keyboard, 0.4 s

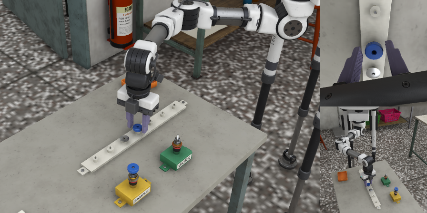R -32 875 1009, 0 100 -1, 89 0 -46, 38. Base. Camera 909, 2 62 78, 100 -4 0

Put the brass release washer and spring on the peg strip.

> d2 r19 s1 k1 e4 l1
